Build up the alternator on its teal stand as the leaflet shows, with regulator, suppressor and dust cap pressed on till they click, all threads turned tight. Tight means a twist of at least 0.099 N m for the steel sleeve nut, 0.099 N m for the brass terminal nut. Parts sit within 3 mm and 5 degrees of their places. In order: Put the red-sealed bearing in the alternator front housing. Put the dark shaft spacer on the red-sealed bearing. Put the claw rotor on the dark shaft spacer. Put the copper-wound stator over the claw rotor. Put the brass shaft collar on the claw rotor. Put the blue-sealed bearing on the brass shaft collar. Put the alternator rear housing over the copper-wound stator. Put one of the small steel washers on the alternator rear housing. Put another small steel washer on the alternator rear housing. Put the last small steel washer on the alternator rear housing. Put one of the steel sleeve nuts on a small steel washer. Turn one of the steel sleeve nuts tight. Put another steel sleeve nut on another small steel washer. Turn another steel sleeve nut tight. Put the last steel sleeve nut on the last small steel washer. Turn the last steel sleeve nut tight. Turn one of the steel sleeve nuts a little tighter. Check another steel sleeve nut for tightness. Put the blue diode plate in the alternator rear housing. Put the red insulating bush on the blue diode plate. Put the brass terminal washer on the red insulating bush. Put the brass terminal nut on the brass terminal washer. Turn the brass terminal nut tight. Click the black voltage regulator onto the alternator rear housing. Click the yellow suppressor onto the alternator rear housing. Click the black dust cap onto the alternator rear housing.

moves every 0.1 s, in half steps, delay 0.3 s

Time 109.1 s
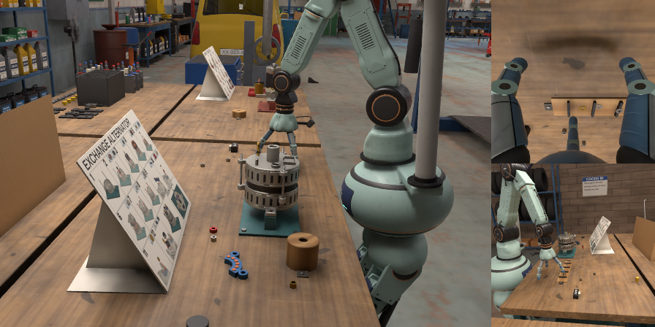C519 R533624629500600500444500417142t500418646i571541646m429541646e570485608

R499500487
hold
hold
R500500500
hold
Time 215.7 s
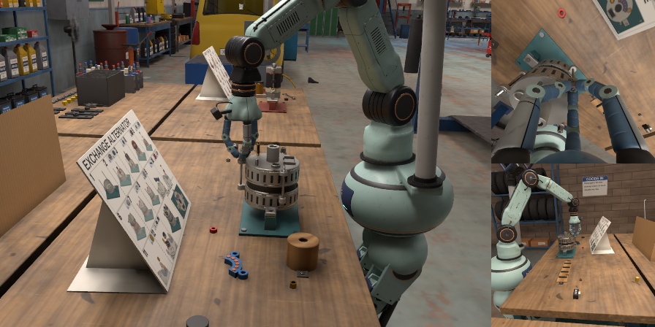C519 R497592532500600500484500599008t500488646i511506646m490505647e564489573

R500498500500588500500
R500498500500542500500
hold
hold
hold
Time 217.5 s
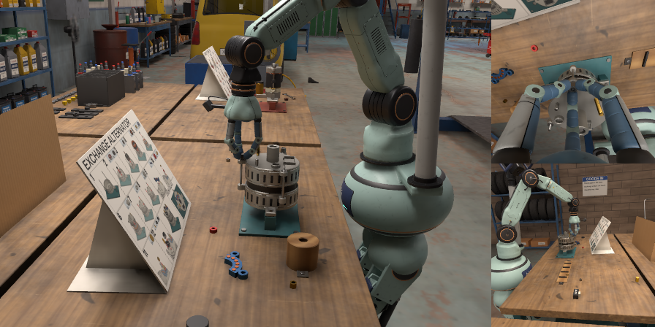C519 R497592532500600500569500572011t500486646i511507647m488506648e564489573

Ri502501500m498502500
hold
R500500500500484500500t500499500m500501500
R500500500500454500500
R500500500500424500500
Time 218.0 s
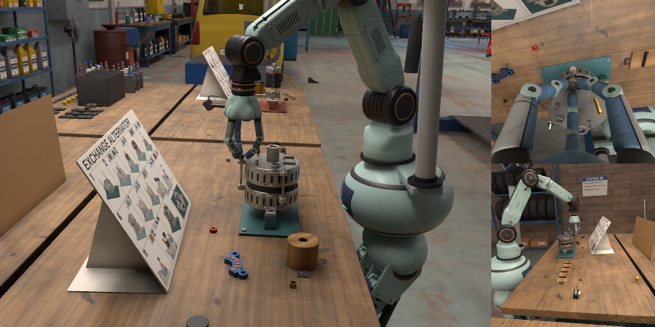C519 R497592532500600500569500572019t500483646i515509647m484508647e564489573

R500500500500404500500
R500500500500394500500
R500500500500390500500
R500500500500388500500
R500500500499388502500
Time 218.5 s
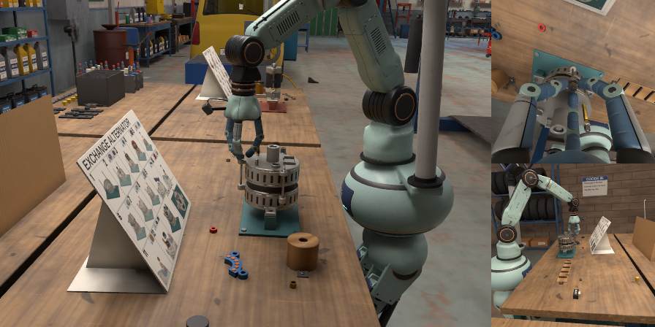C519 R497592532500600500516500599020t500482646i515509647m484509647e564489573

R500500500499390502500
R500500500502390501500
R500500500502390501500
R498500499500388500500
R500500500500390500500
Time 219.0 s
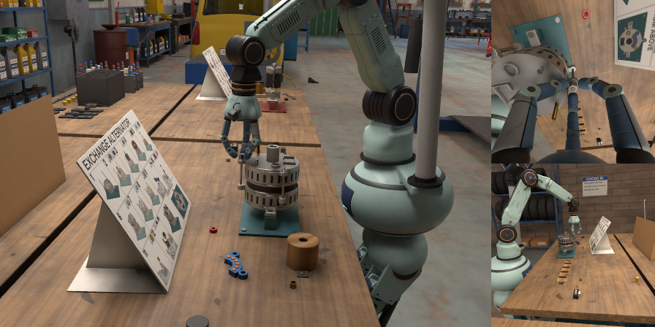C519 R497592532500600500423500564020t500482646i515509647m484509647e564489573

R500500500502390501500
R500500500502390501500
R500500500500390500500
R500500500500390500500
R500500500502388501500
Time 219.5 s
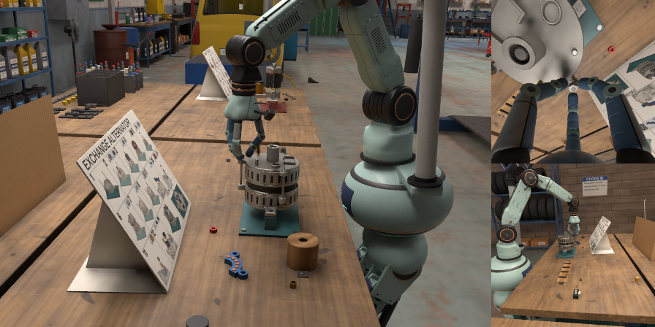C519 R497592532500600500406500466020t500482646i515509647m484509647e564489573

R500500500502388501500
R500500500500390500500
R500500500500390500500
R500500500502390501500
R500500500502390501500
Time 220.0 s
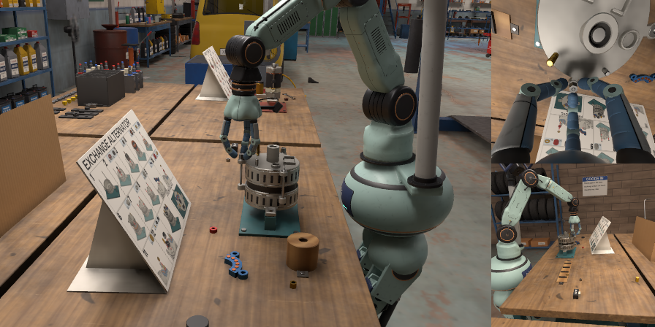C519 R497592532500600500481500402020t500482646i515509647m484509647e564489573

R500500500502390501500
R500500500500388500500t500505500i495497499m506497499
R500500500500388500500
R500500500500428500500t500505500i495497500
R500500500500496500500t500505500i496498500m501500500
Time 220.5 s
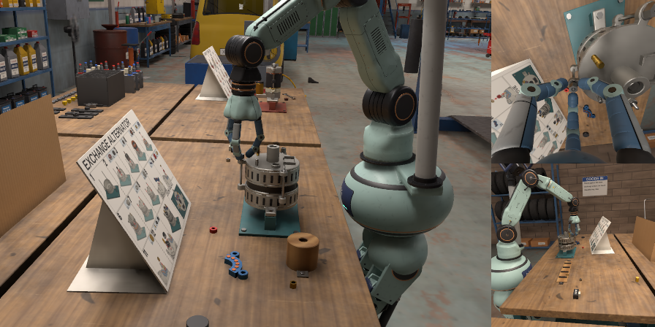C519 R497592532500600500574500433020t500482646i515509647m485509647e564489573

R500500500500554500500t500501499i499499499m502499499
R500500500500592500500t500505497i493496496m508495496
R500502500500608500500t500509495i488493492m514492492
R500500500500612500500t500511494i485492490m516490490
R500500500500614500500i485492491
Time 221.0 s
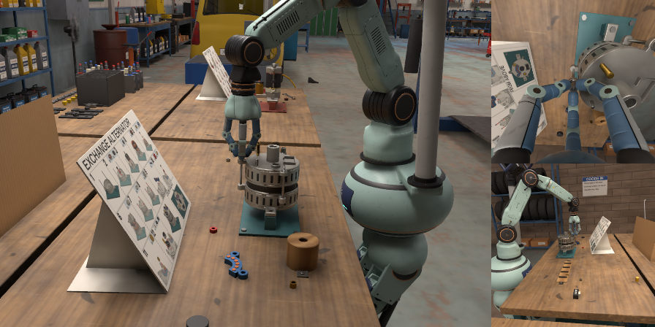C519 R497592532500600500583500444011t500487647i512507647m488507647e564489573

R500500500498612499500
R500498500498612499500m514492491
R500498500498612499500
R500498500500612500500
R500498500500612500500
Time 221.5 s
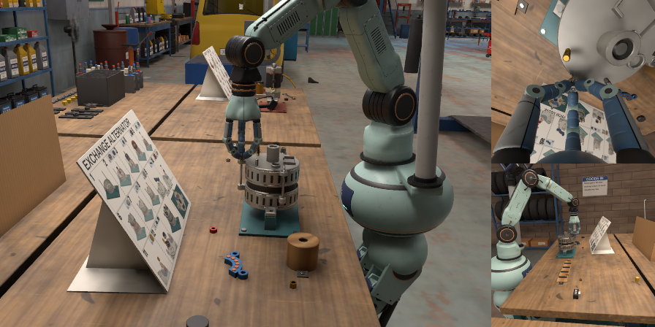C519 R497592532500600500494500400008t500488646i510506646m489506646e564489573

R500498500498610499500
R500498500498612499500
R500498500500612500500
R500498500500612500500
R500498500498612499500
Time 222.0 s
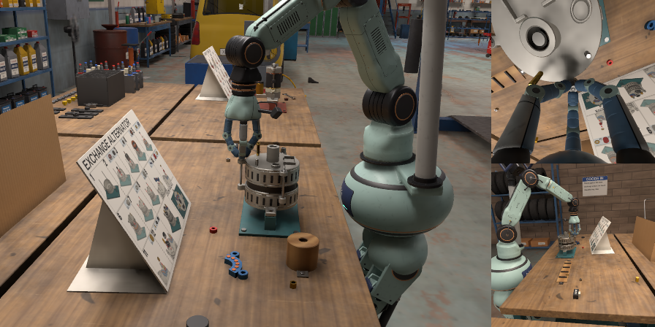C519 R497592532500600500411500455008t500488646i511506646m490506646e564489573

R500498500498612499500
R500498500500612500500
R500498500500610500500
R500498500500612500500
R500498500500612500500
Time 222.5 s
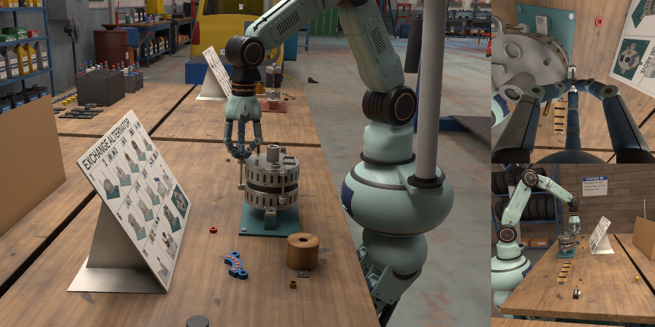C519 R497592532500600500416500555008t500488646i510506646m490506646e564489573

R500498500500612500500
R500498500499612502500
R500498500499612502500
R500498500498612499500
R500498500498588499500
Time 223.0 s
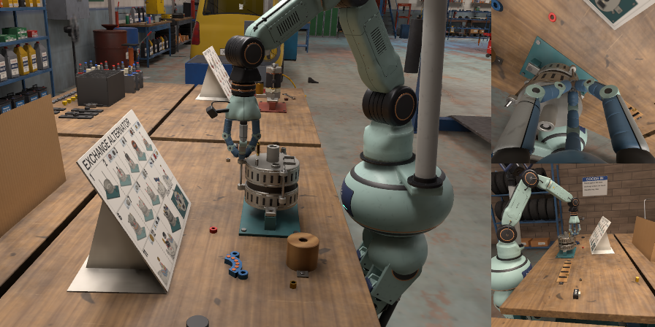C519 R497592532500600500505500600008t500488646i510506646m489506646e564489573

R500498500500542500500
hold
hold
R500498500500500500500t500508496i489495494m511494494
Rt500503499i496498498m504498498
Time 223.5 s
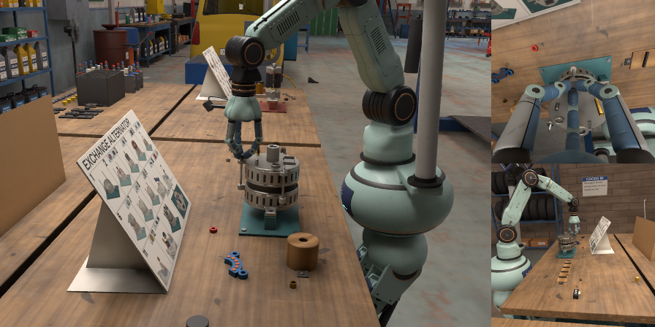C519 R497592532500600500569500572008t500488646i510506646m489506646e564489573

Rt500499500i501500500m499501500
Rt500497500i503501500m497501500
Rt500497500i503501500m497501500
hold
Rt500498500i502501500m498501500
Ri501501500m499501500
R500500500500494500500t500498500i501501500m499501500
R500500500500468500500
R500500500500440500500
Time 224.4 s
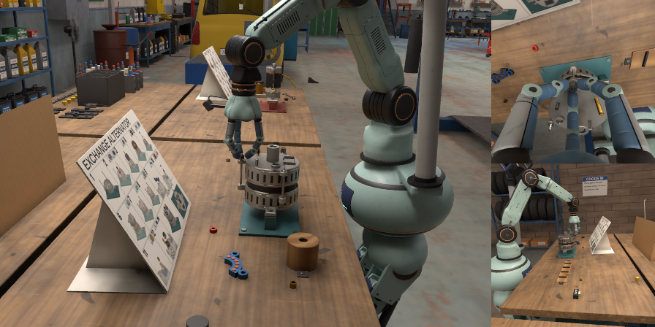C519 R497592532500600500569500572017t500484646i514508646m485508647e564489573

R500502500500414500500
R500502500500396500500
R500500500502392501500
R500498500502390501500
R500500500500390500500
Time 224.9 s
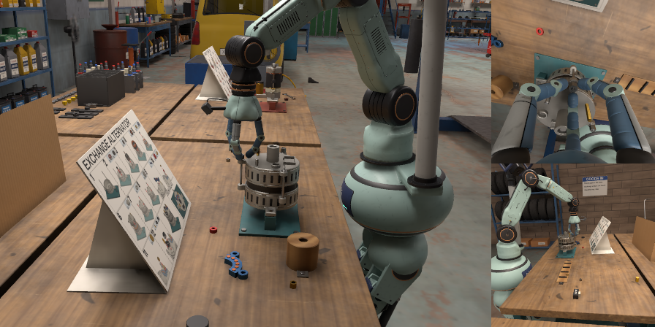C519 R497592532500600500525500597019t500482646i515508646m485508647e564489573

R499500502500390500500
R499500502500390500500
R500500500500388500500
R500500500500390500500
R500500500500390500500
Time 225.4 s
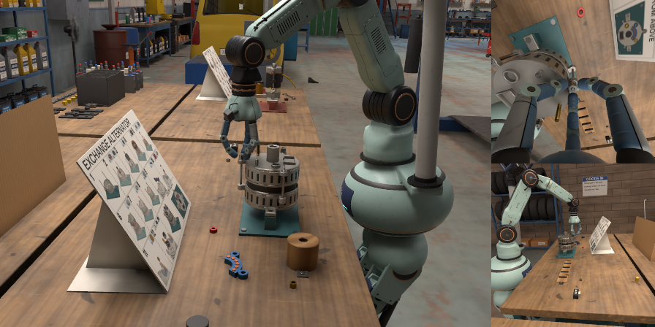C519 R497592532500600500430500571019t500482646i515509646m485509647e564489573

R500500500502390501500
R500500500502388501500
R500500500500390500500
R500500500500390500500
R500500500500390500500
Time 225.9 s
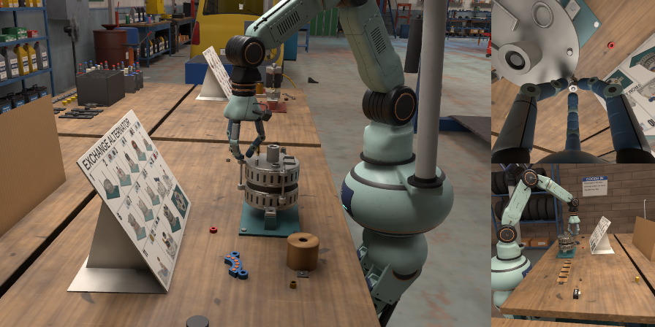C519 R497592532500600500403500476019t500482646i515509646m485509647e564489573

R500500500502388501500
R500500500502390501500
R500500500500390500500
R500500500500390500500
R500500500502388501500
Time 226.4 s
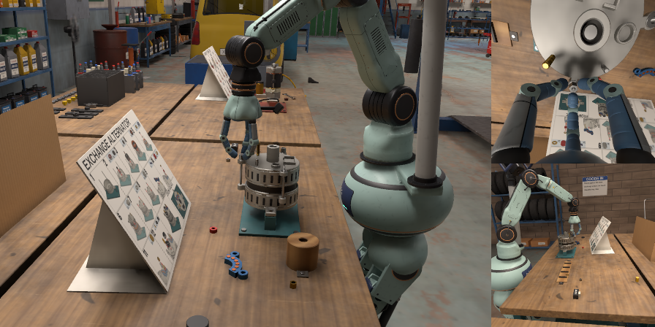C519 R497592532500600500471500404019t500482646i515509646m485509647e564489573

R500500500502390501500
R500500500500390500500t500504500i496498500m505498500
R500500500500390500500
R500500500502402501500t500504500m505498500
R500500500500460500500t500504500i496498500m500500499
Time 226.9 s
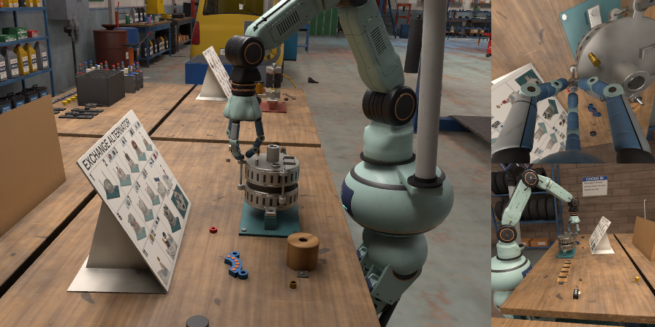C519 R497592532500600500567500426019t500482646i515508646m485508647e564489573

R500500500500528500500t500504500i501500500m500500499
R500500500500576500500t500501499i497498498m505497498
R501500498500600500500t500505497i491495495m511493495
R500500500500610500500t500510494i485492491m516490491
R500500500498610499500t500511494i484492491m515491491
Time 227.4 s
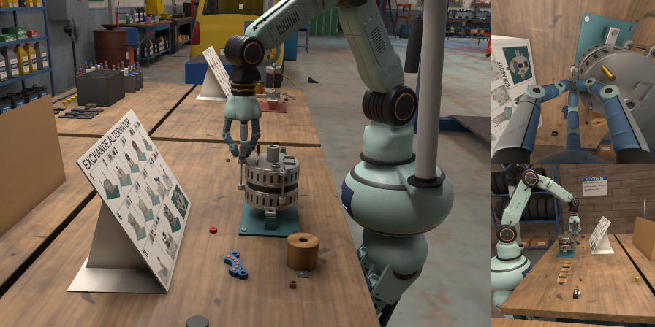C519 R497592532500600500588500452012t500487647i512507647m487508647e564489573

R500500500498612499500i485493491
R500498500500614500500
R500498500500612500500
R500498500500612500500i486492492
R500498500498612499500
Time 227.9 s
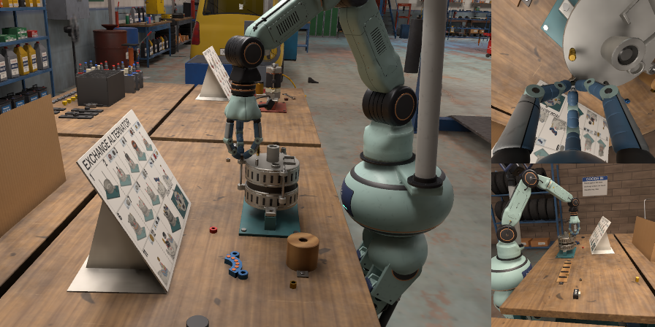C519 R497592532500600500505500400008t500488646i510506646m489506646e564489573

R500498500498612499500
R500498500500612500500
R500498500500614500500
R500498500498612499500
R500498500498610499500
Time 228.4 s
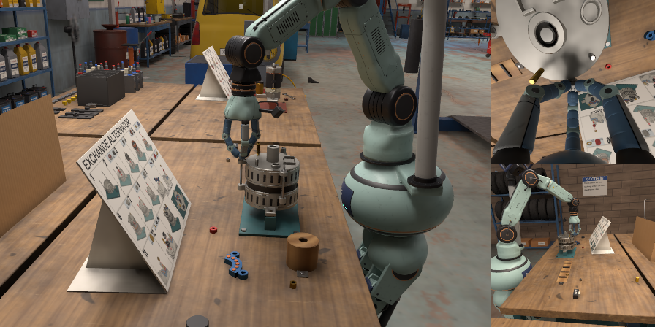C519 R497592532500600500416500446008t500488646i511506646m489506646e564489573

R500498500500610500500
R500498500500612500500
R500498500500612500500m515493492
R500498500500612500500
R500498500500612500500
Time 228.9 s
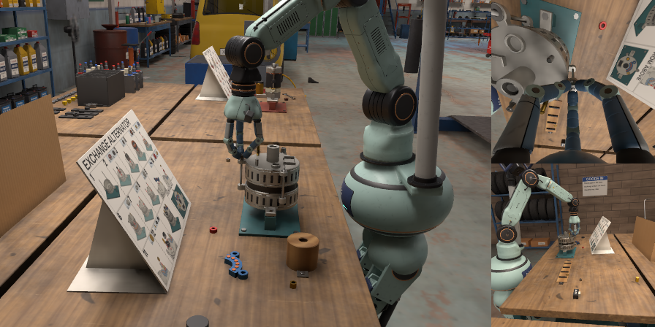C519 R497592532500600500411500545008t500488646i510506646m489505646e564489573

R500498500498612499500
R500498500497614501500
R500498500500612500500
R500498500500612500500
R500498500500604500500
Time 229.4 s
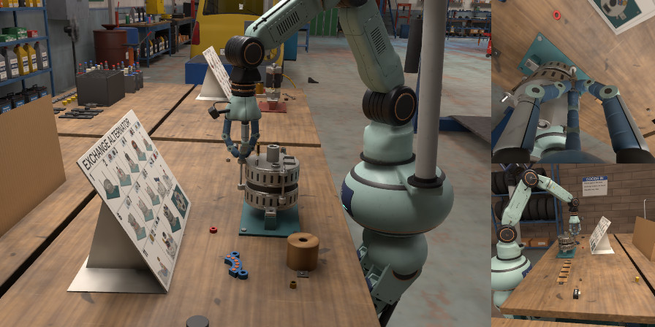C519 R497592532500600500495500600008t500488646i510506646m489506647e564489573

R500498500500564500500
R500498500500524500500
hold
hold
Rt500507497i489494494m512495494
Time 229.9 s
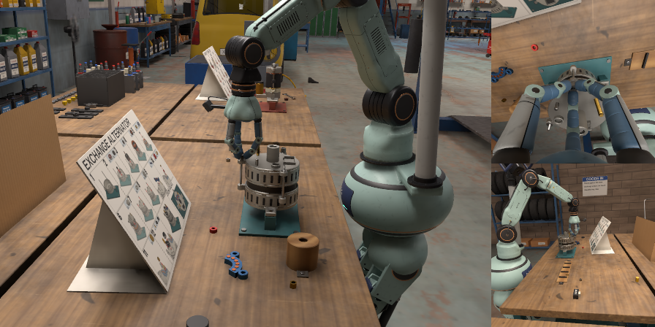C519 R497592532500600500569500573008t500488646i510506646m489506647e564489573

Rt500503499i496498498m504498498
Rt500499500i501500500m499500500
Rt500497500i503502500m497502500
Rt500497500
hold
Ri502501500m498502500
Rt500499500m498501500
R500502500500494500500t500498500
R500502500500470500500
R500502500500440500500
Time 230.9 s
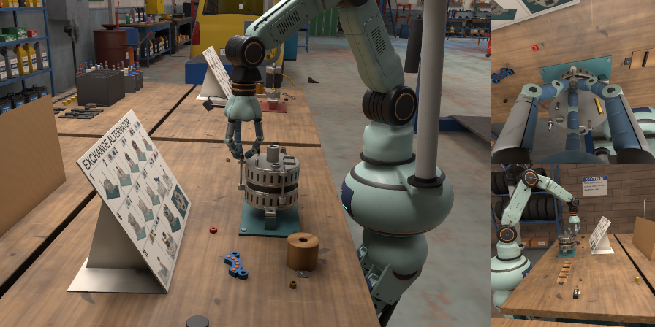C519 R497592532500600500569500572016t500484646i514508646m486508647e564489573

R500500500500414500500
R500500500502398501500
R500500500502392501500
R500500500500390500500
R499500502500392500500
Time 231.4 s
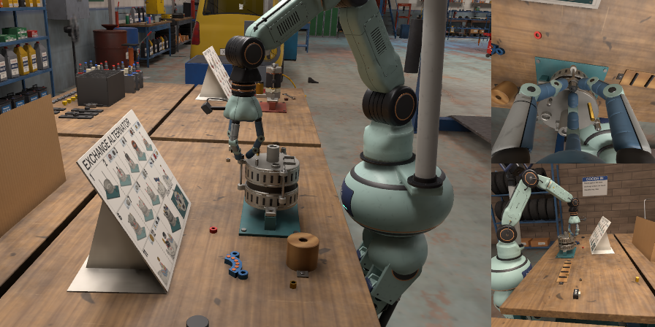C519 R497592532500600500534500594019t500482646i515509646m485509647e564489573

R499500502500390500500
R500500500500390500500
R500500500500390500500
R500500500500392500500
R500500500502392501500
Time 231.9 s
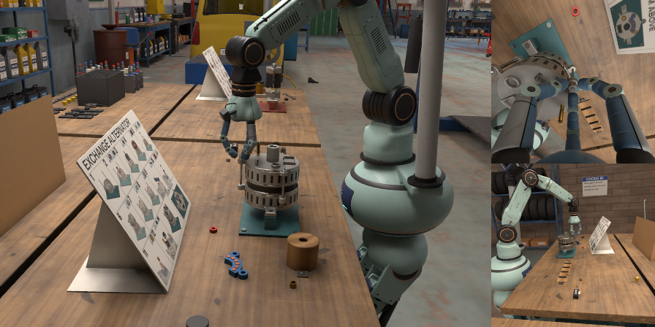C519 R497592532500600500439500579019t500482646i515509646m485509647e564489573

R500500500502392501500
R500500500500392500500t500504500i496498500m505497500
R500500500500390500500
R500500500500402500500t500504500i496498500m505497499
R500500500500462500500t500504501i500499500m503498500
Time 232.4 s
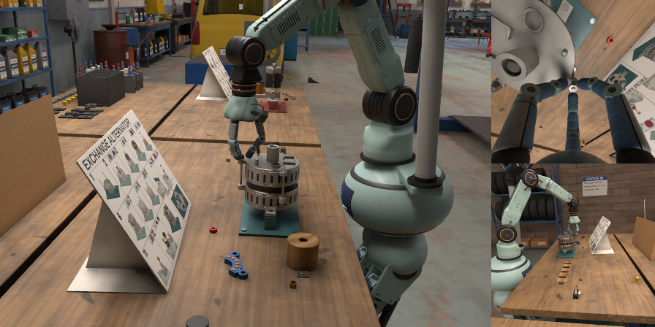C519 R497592532500600500401500488019t500482646i515509646m485509647e564489573

R500500500500530500500t500504500m501500499
R500500500500576500500t500502499i496497498m505498498
R501500498500600500500t500506496i489494494m510494494
R499500497500610500500t500510494i483492491m515491491
R500500500498612499500t500511494i484492491m516491490
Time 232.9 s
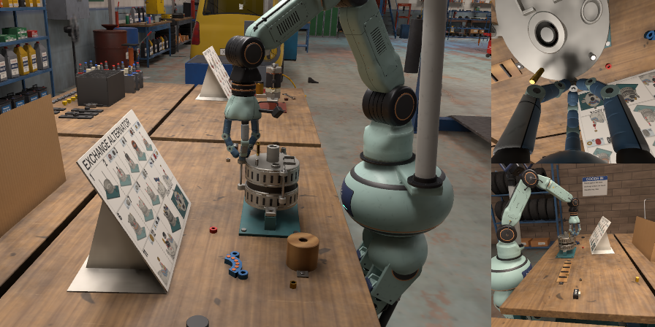C519 R497592532500600500419500442012t500487647i513507647m488507647e564489573

R500498500498612499500
R500498500500612500500
R500498500500612500500
R500498500498610499500i487492492
R500498500498610499500
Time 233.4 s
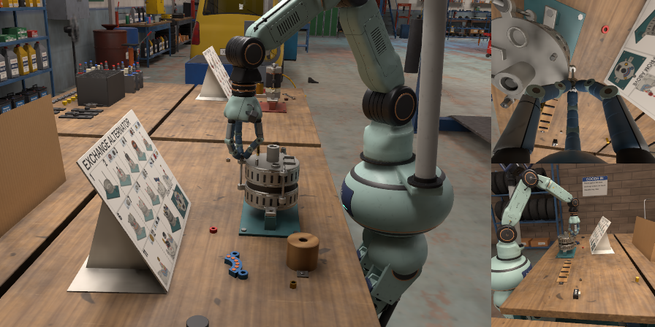C519 R497592532500600500407500536008t500488646i510507646m489505646e564489573

R500498500500612500500
R500498500500614500500
R500498500500612500500
R500498500500612500500
R500498500500604500500
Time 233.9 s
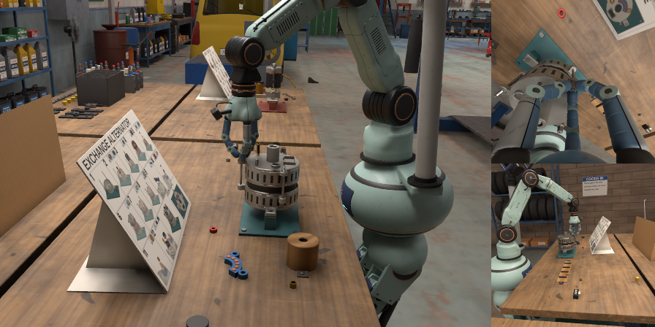C519 R497592532500600500484500599008t500488646i510507646m489505646e564489573

R500498500500566500500
R500498500500524500500
hold
hold
Rt500508496i490493495m512495494
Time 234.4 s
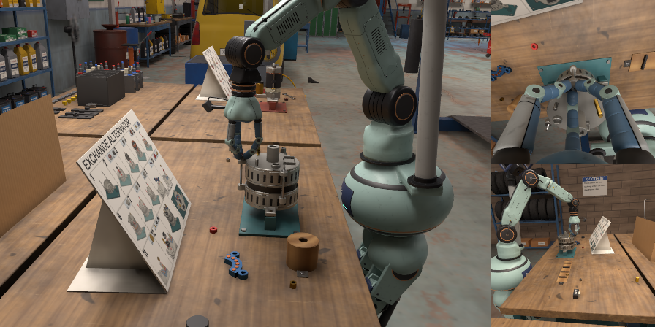C519 R497592532500600500568500573008t500488646i510507646m489505646e563489573

Rt500503499i497498498m504498498
Rt500499500i501501500m499500500
Rt500497500i503501500m497501500
Rt500496500i503502500m497502500
hold
Rm498502500
Ri501500500
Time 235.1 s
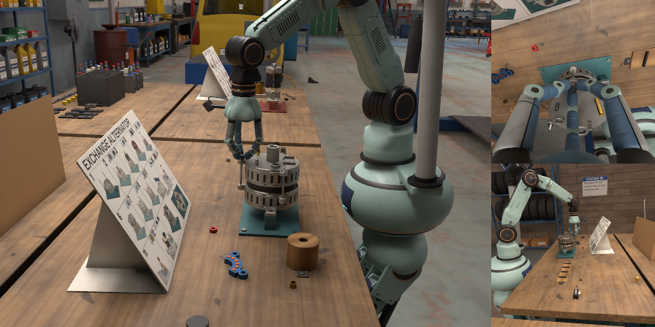C519 R497592532500600500569500572013t500485646i512508646m487506647e564489573

R500500500500494500500t500499500i501500500
R500500500500468500500i501500500
R500500500500440500500i501500500m500501500
R500500500500416500500
R500500500500402500500
R500500500500398500500
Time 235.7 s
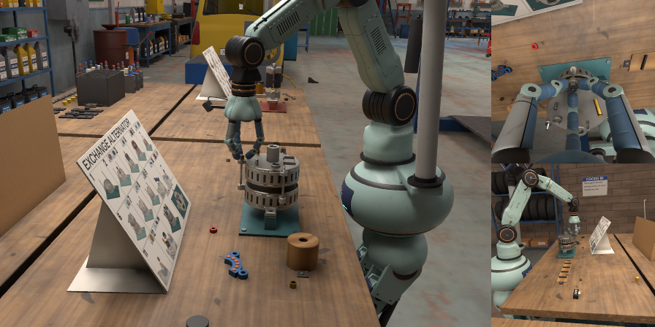C519 R497592532500600500562500579019t500482646i515509647m484508647e564489573

R500500500500396500500
R500500500500396500500
R499500502500394500500
R499500502500396500500
R500500500499396502500
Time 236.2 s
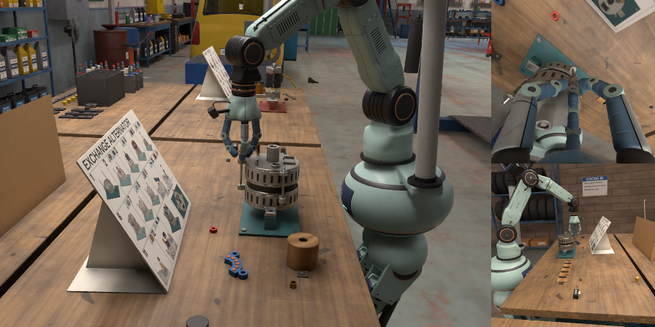C519 R497592532500600500478500598020t500482646i515509647m485509647e564489573

R500500500499396502500
R500500500502394501500
R500500500502394501500
R498500499500396500500
R500500500500398500500
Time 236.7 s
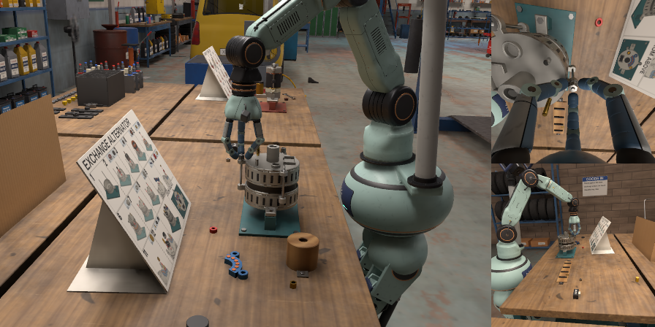C519 R497592532500600499407500537020t500482646i515509647m485509647e564489573

R500500500502396501500
R500500500502396501500
R500500500500394500500
R500500500500394500500
R500500500502396501500
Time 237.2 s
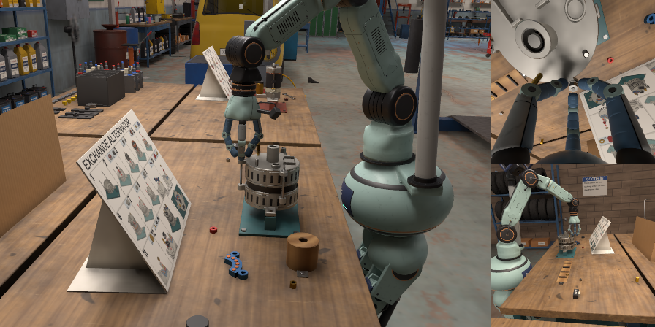C519 R497592532500600500418500443020t500482646i515509647m485509647e564489573

R500500500502396501500
R500500500500402500500
R500500500500438500500
hold
hold
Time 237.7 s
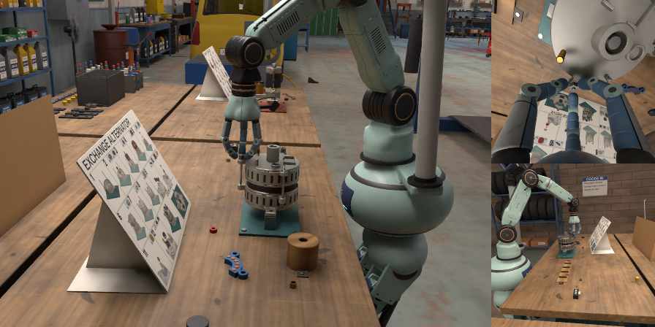C519 R497592532500600500501500400020t500482646i515509647m485509647e564489573

R500500500500500500500t500505500i496497500m505497500
hold
Rt500505500i496497500m505497500
Rt500505500i495498500m505497500
Rt500501500i498499499m503498499
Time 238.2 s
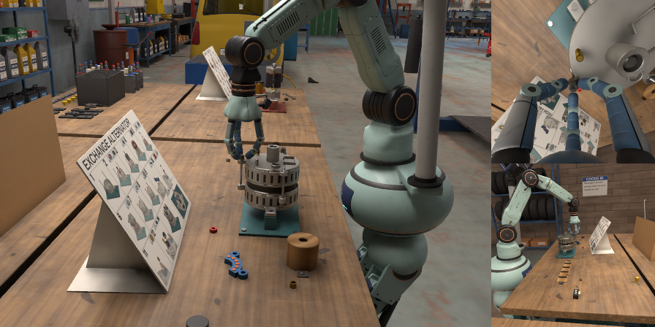C519 R497592532500600500528500404018t500483647i515509647m485509647e564489573

Rt500510494i485492491m515491490
Rt500520487i474485480m527484479
Rt500527482i467481471m533481470
R500498500500504500500t500525483i468482472
R500498500500526500500
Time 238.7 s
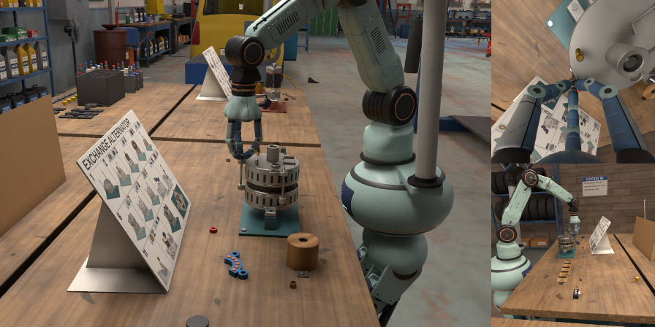C519 R497592532500600500528500404008t500488646i511506646m490506647e564489573

R500498500500550500500
R500498500500568500500m531481472
R500498500500576500500
R500498500500580500500
R500498500500582500500
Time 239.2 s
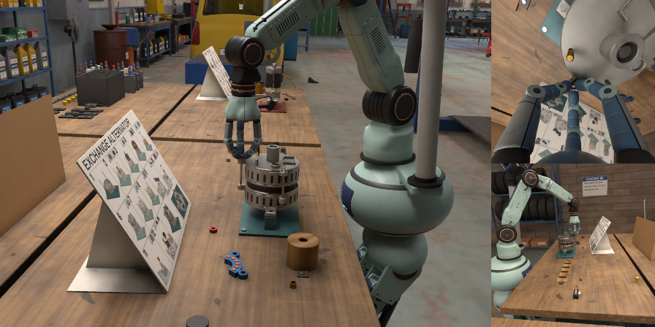C519 R497592532500600500503500400006t500489645i511505646m491506646e564489573

R500498500498582499500
R500498500498580499500
R500498500500564500500
R500498500500548500500
R500498500500540500500t500519488i473486479m526483479
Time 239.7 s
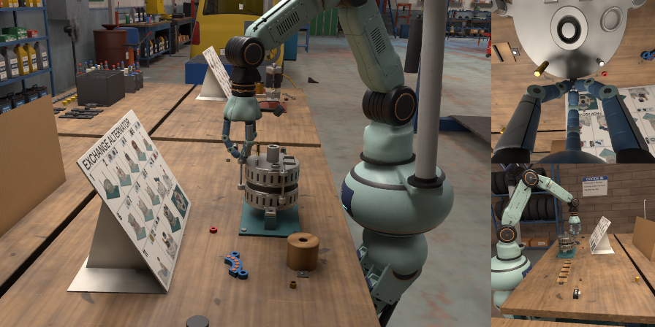C519 R497592532500600500434500425006t500489645i511505646m491506646e564489573

R498498499500536500500t500517490i476488482m523485482
R498498499500536500500
R500498500500534500500i475489483
R500498500500522500500t500521487i472488479m525483479
Rt500523486i469486476m528481476
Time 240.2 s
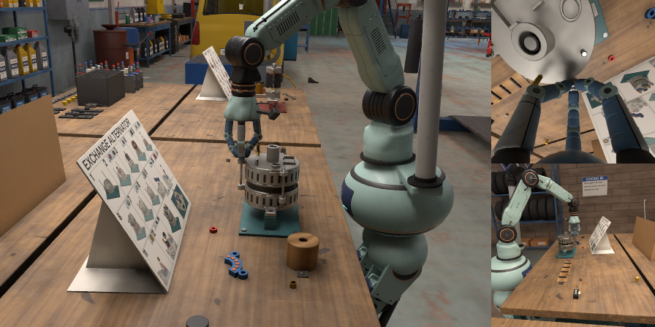C519 R497592532500600500409500460007t500489646i511504646m491506646e564489573

Rt500525483i466485472m530480472
hold
R500498500499502502500m530480472
R500498500499516502500
R500498500500530500500
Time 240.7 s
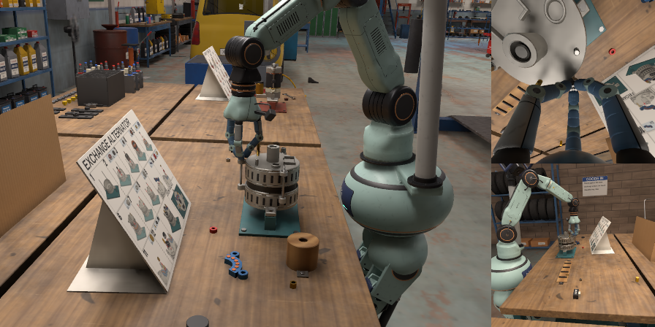C519 R497592532500600500404500472007t500489645i511505646m491506646e563489573

R498498499500536500500
R498498499498536499500
R498498499498538499500
R498498499500536500500i466486472m529478472
R498498499500522500500
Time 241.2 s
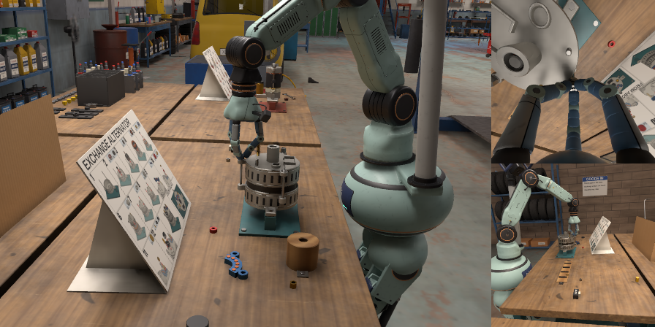C519 R497592532500600500400500493007t500489645i511504646m491507646e564489573

hold
hold
R498498499500516500500
R498500499500532500500
R502506501500538500500t500520487i472486476m528482475
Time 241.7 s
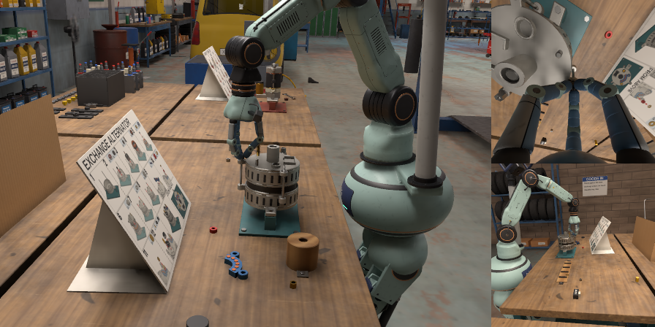C519 R497592532500600500401500513007t500489645i511504646m492507646e564489573

R502508501500536500500
R502508501501522498500
hold
hold
R502508501500516500500
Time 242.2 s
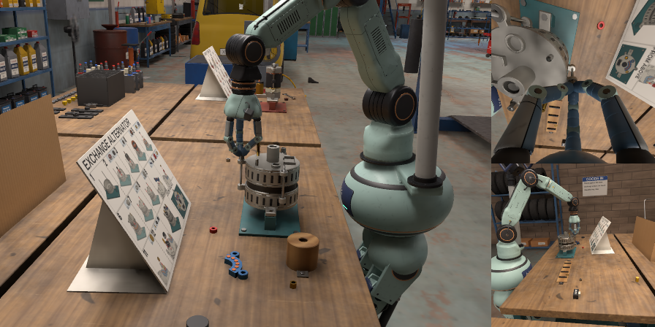C519 R497591532499600499408500539000t500493643i507504644m493504645e564489573

R502508501500532500500
R502508501500536500500
R501508498501534498500
R501508498501522498500
hold
